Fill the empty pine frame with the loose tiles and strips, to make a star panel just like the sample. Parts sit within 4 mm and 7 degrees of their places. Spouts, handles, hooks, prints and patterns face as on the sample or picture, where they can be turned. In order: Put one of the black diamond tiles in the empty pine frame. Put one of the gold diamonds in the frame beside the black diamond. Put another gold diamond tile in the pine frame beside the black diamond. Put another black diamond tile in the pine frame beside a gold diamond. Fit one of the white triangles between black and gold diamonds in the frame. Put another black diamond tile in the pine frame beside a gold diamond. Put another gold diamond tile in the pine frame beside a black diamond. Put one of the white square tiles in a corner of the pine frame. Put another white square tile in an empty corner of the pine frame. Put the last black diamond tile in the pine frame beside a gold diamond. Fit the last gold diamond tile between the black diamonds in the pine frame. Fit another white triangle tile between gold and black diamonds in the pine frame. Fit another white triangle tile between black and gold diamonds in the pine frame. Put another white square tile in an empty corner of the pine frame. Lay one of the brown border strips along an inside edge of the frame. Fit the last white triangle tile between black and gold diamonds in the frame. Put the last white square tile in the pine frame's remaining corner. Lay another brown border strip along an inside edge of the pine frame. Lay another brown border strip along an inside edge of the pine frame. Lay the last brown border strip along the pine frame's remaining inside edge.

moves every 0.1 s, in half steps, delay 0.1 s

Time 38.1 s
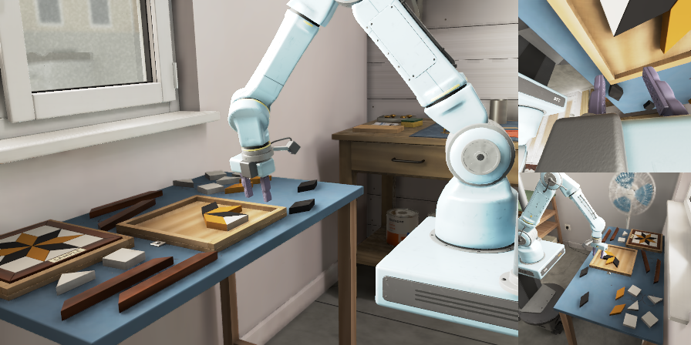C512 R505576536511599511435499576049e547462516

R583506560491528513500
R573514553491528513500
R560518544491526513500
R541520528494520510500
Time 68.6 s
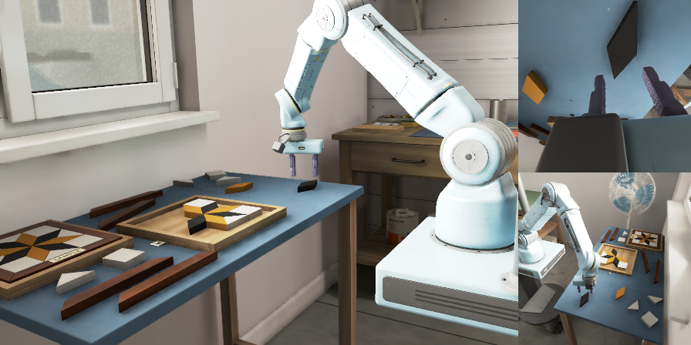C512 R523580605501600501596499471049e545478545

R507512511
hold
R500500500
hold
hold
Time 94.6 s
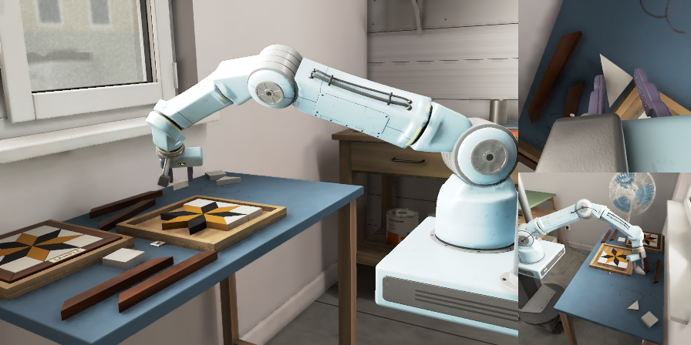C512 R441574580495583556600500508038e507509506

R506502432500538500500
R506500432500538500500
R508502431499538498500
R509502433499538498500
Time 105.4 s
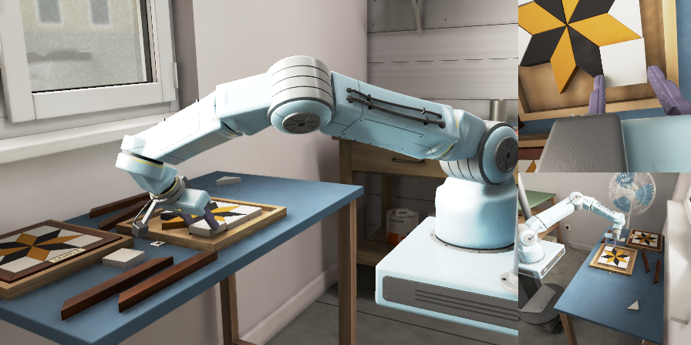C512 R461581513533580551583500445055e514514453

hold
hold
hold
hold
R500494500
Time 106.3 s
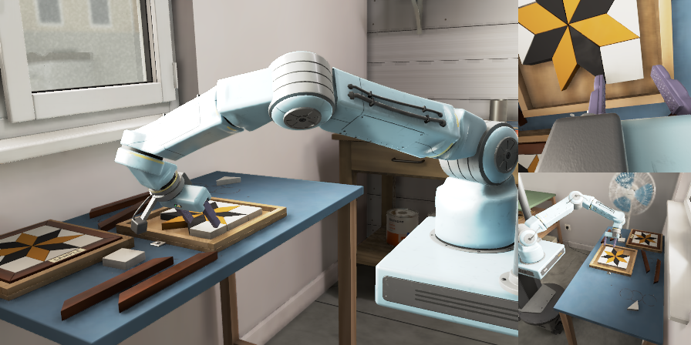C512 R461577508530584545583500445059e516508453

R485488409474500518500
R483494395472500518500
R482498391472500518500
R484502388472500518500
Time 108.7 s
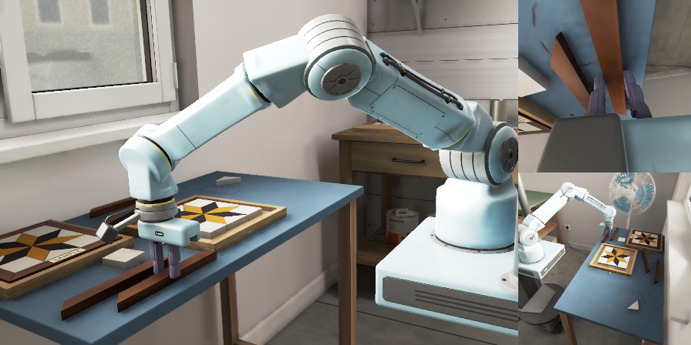C512 R454586461500600500583500444024e526500444

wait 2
R500492500
R500480500
R500468500
R501462502502498499500
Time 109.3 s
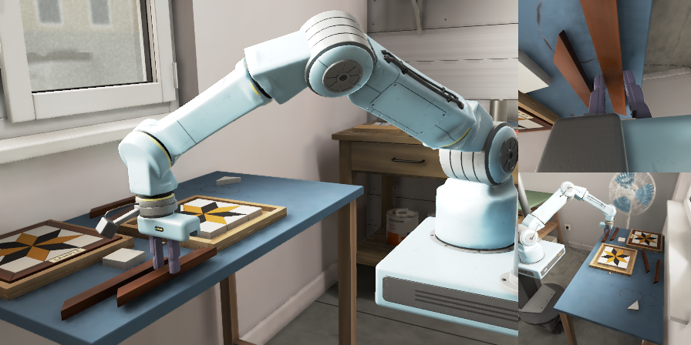C512 R454582461500600500583500444024e527498445

R504466513500488500500
R507474531500478500500
R511482553500470500500
R515486570500466500500
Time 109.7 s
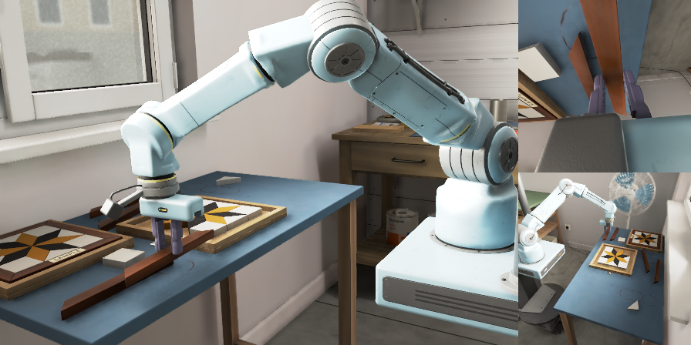C512 R456576469500600500592500461024e528491450

R518492580500464500500
R519498584500464500500
R519500584499464498500
R520498586499464498500
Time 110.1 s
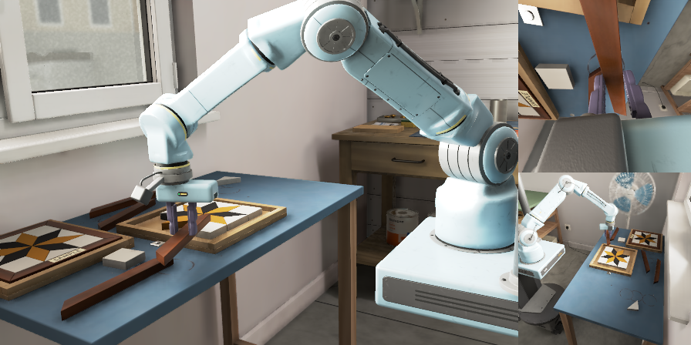C512 R460575488501600500599499488024e527485462

R519498584500464500500
R522500585500464500500
R521500583500464500500e498484552
R521500583500462500500
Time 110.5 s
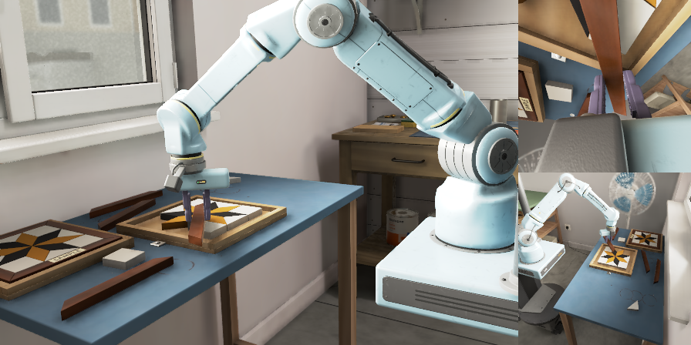C512 R464575504500600500599500512024e526480475

R523498583502462499500
R522498585502464499500
R522500585500464500500
R522500585500464500500
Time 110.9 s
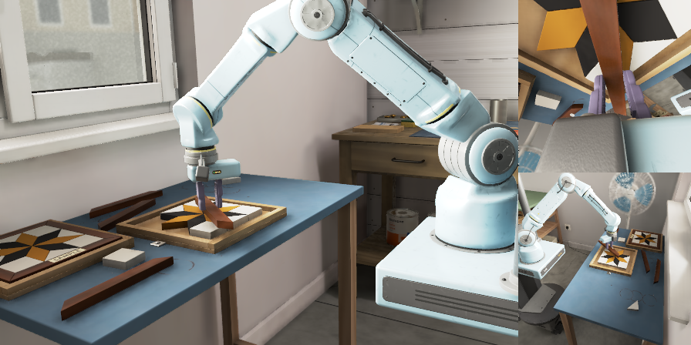C512 R469575522501600500592499539024e526477488

R523500585500464500500
R523500583500464500500
R523500585500464500500
R523502585500464500500
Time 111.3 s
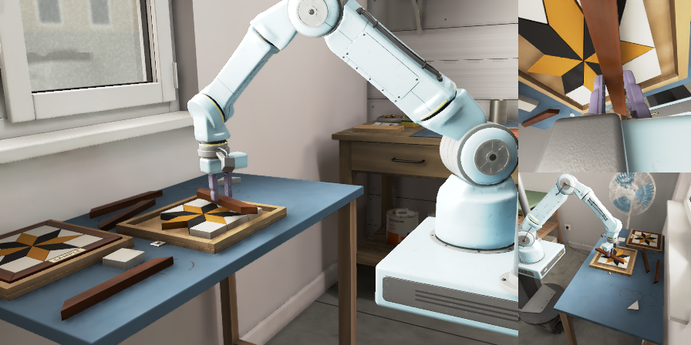C512 R474575541501600500578499563024e527476503

R521506575502464499500
R517510562502466499500
R514510542500472500500
R509510526500482500500
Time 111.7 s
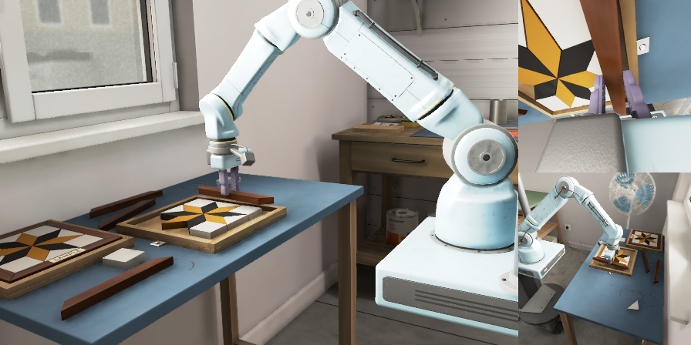C512 R478577555501600501559499581024e529477514

R503506510501492502500
hold
R500498500500500500500
hold
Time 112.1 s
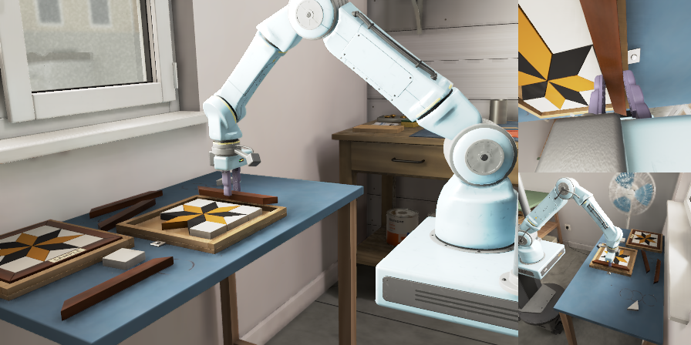C512 R479578556500600501556499583024e529477515

R500500500
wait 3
R500502500
R500506500
R500510500
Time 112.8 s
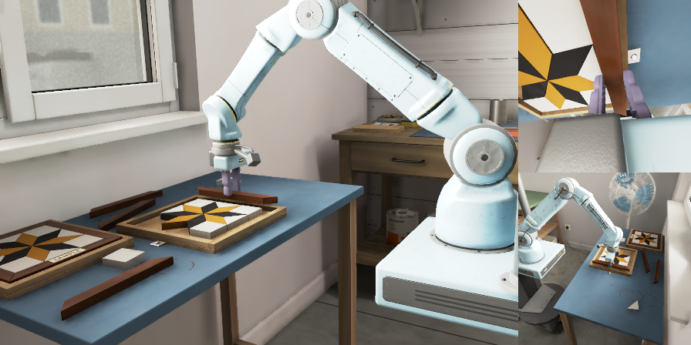C512 R479578556500600501556499583024e528478515

R501512502
R500510500
R496504495
R496500493
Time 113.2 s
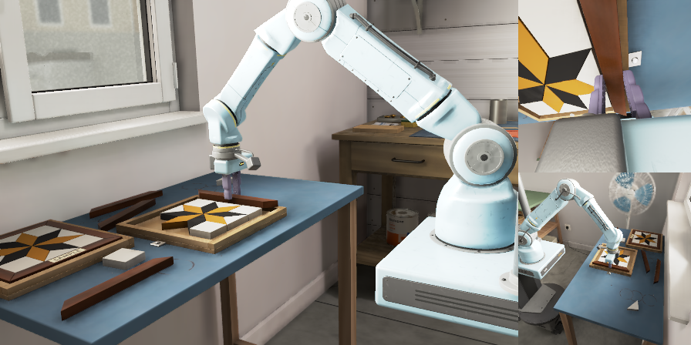C512 R478581556500600501556499583024e528478515

R498502494501500504500
R500502500503500503500
R499500502
R496502501
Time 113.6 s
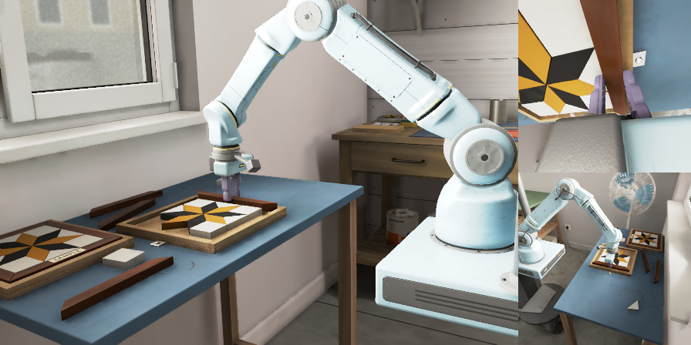C512 R478581555499600502556499583024e528478515

R500506500498500499500
R500508500
R501508502498500499500
R500506500499500498510
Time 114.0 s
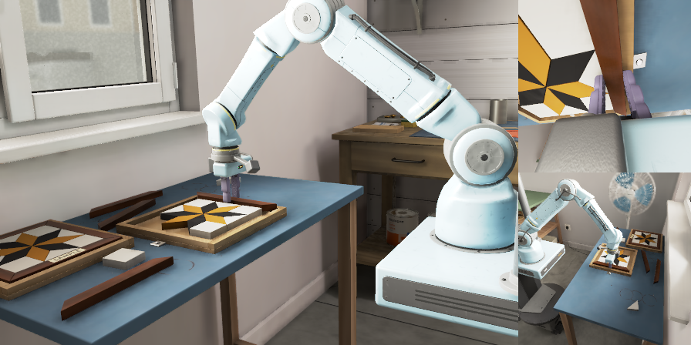C512 R478582555500600501556499583024e527479516

R500504500499500498505
hold
hold
hold
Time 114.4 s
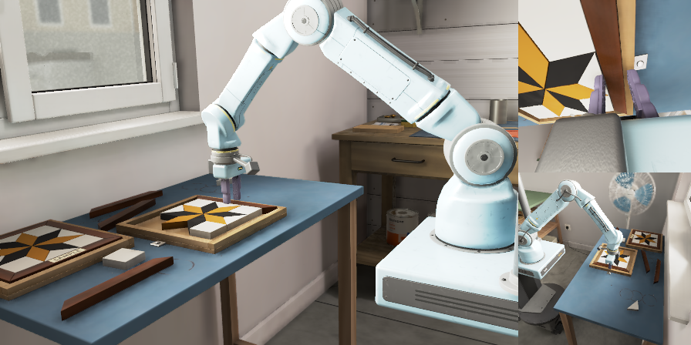C512 R478583555501600501556499583030e526480516

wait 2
R500492500
R501482504500498500500
R501476518503488503500
R498478538504478507520
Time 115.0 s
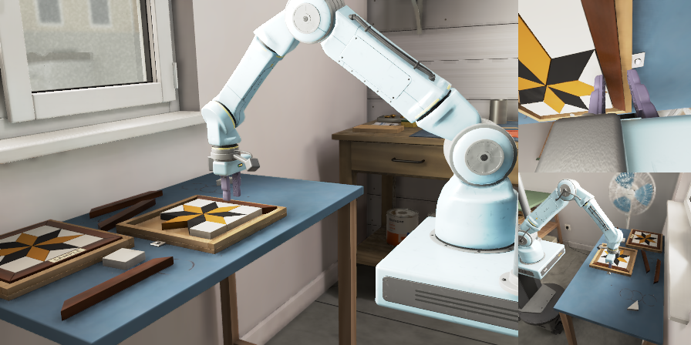C512 R478580557500600501553499585030e528478516

R495480564505470509500
R494486585505464509500e513508555
R494492599503462512500e512516567
R492498600501464512500e515522577
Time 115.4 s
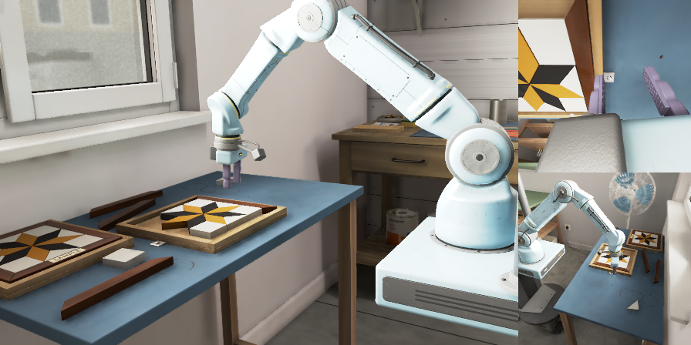C512 R477576574492600503529499596049e531480528

R493500604503464512500e519530584
R493500604503464512500e522536585
R494500605501464512500e522544587
R492500608499464513500e522554587
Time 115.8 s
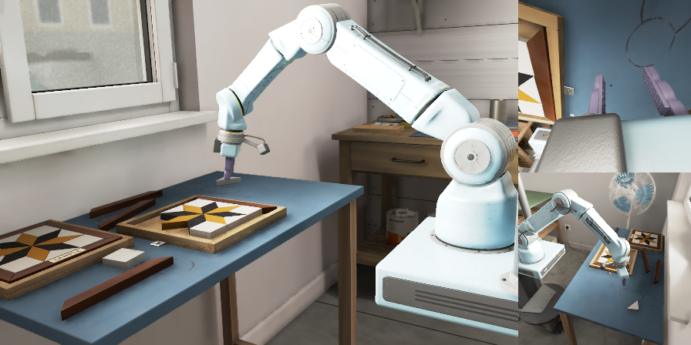C512 R475576597483599501502499600050e535487546

R492504608499462513500e520568588
R493506604497464513500e517582583
R494510591497466513500
R496514574497468511500
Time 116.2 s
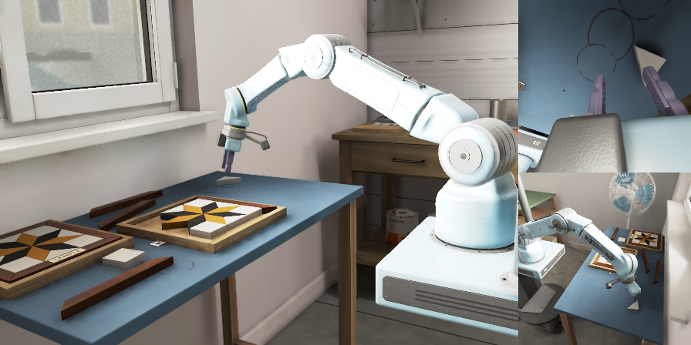C512 R474578619475597494474500597050e539505564

R498516552498474509500
R500518537500480506500
R501512518499488504500
hold
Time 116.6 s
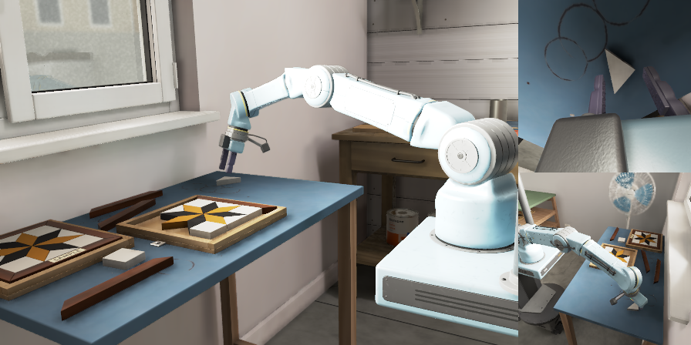C512 R474581627472595488459499591050e540519572

hold
hold
hold
R500512500
R498522499
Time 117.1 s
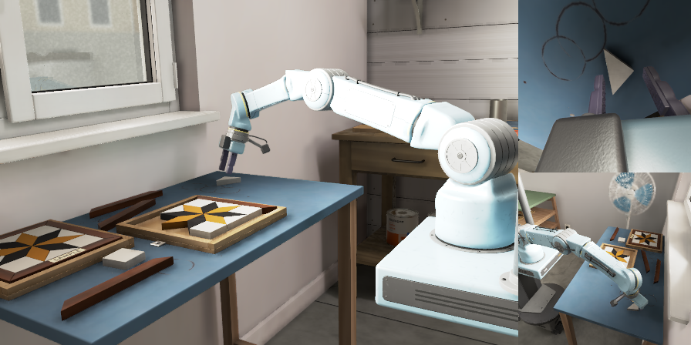C512 R473582627472595488459499591050e540520572

R498524501
R499516502500500500487
R499508504
R497504505
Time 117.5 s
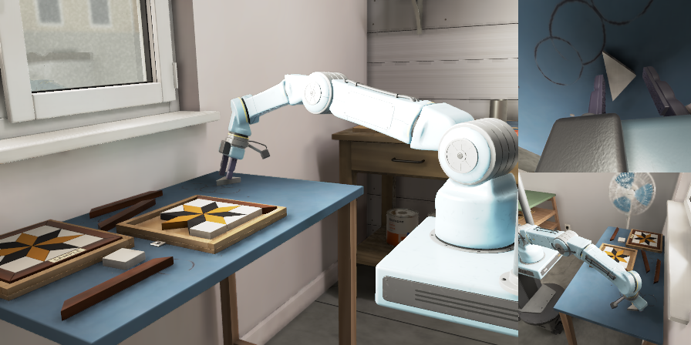C512 R473585628472595488459500591042e539523573

hold
R500502500500500500496
hold
hold
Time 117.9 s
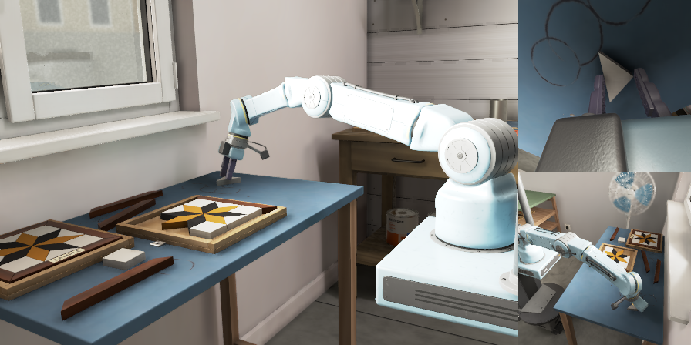C512 R473585628472595488459500591038e539524573

R500490500
R499478498
R495464483500506500500
R491460461500514500500
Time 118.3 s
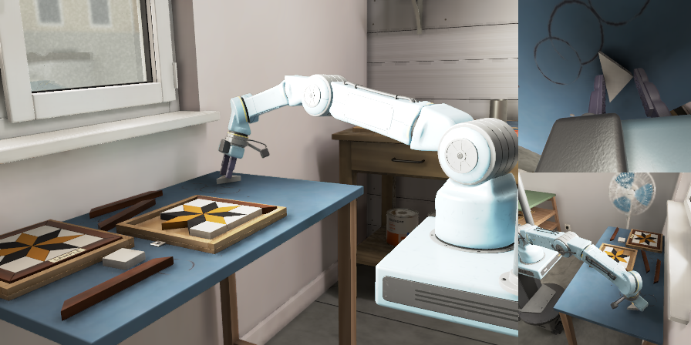C512 R473581627472595488461500592038e539519572

R485460438500518500500
R485470423499520498500
R483482409499522498500
R481494401500524500500
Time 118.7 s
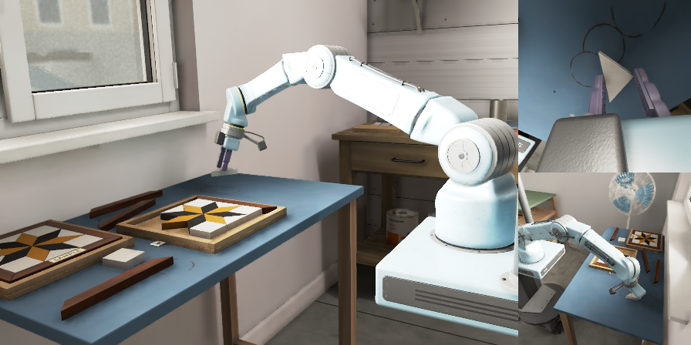C512 R470575613471595492473500596038e539499561

R478500398500524500500
R481500400500524500500
R481500401500524500500
R480500398500524500500
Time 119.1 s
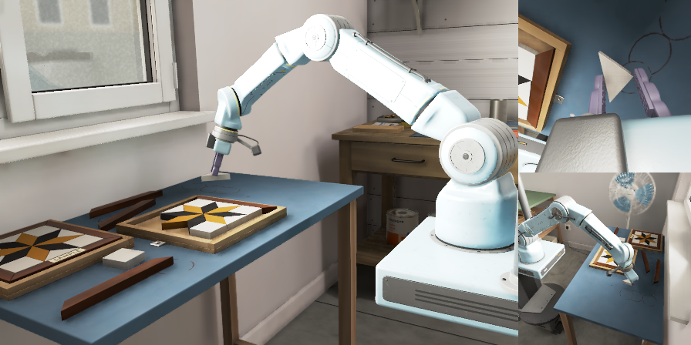C512 R466575591469595498492500600038e537486546

R480500398499522498500
R481500400499522498500
R479500402500524500500
R479500402500524500500
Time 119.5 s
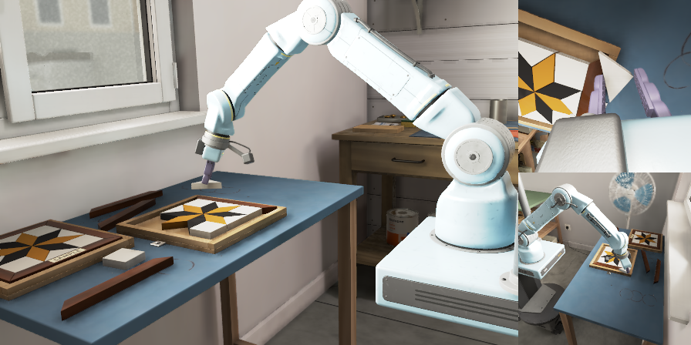C512 R461575569469595503510500600038e532479529

R480500398500524500500
R480500398500524500500
R481502400499524498500e479496400
R481500401501522498500
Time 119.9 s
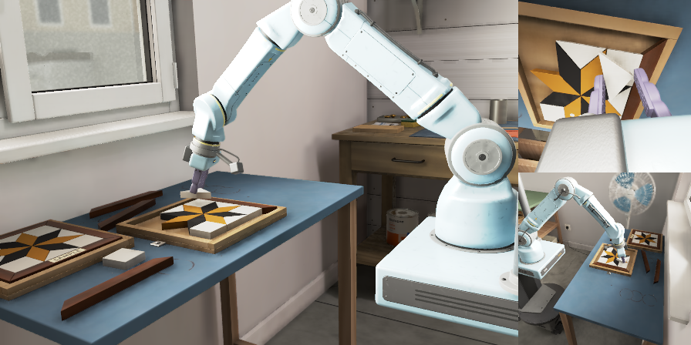C512 R457575547470595509528500596038e528476509

R481502400502522499500
R480504404500524500500
R481508410500524500500
R483510424500522500500
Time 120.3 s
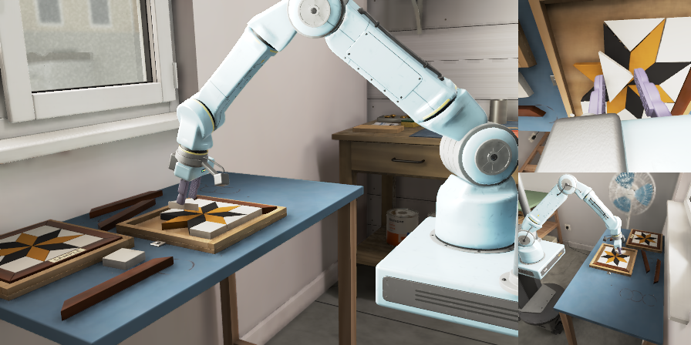C512 R452575526472595515545499589038e525478489

R488510447500518500500
R493510469500512500500
R498506486500508500500
R499502496
